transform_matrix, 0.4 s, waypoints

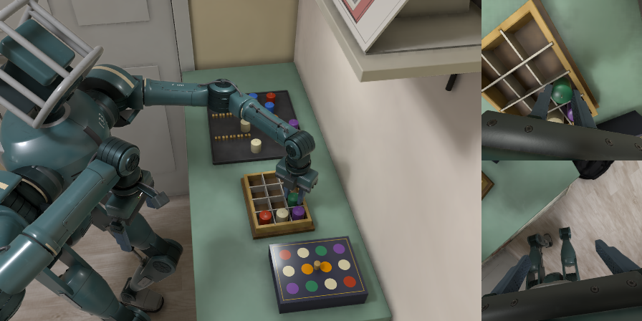R 319 -150 1093, 0 0 -100, 0 -100 0, 110. L 599 203 879, 0 1 -100, 95 -30 -1, 33. Base. Camera 712 -618 1865, -22 66 -71, 95 30 -1
right matrix: 1.000 0.000 0.000 0.319 0.000 -1.000 0.001 -0.150 0.000 -0.001 -1.000 1.093; gripper: 0.110
left matrix: 0.304 0.953 -0.004 0.599 0.953 -0.304 0.006 0.203 0.005 -0.005 -1.000 0.879; gripper: 0.033
base: 0.000 0.000 0.000

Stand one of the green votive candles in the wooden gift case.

right matrix: 1.000 -0.001 0.000 0.319 -0.001 -1.000 0.001 -0.150 0.000 -0.001 -1.000 1.093
left matrix: 0.304 0.953 -0.002 0.599 0.953 -0.304 0.006 0.203 0.005 -0.004 -1.000 0.875; gripper: 0.048
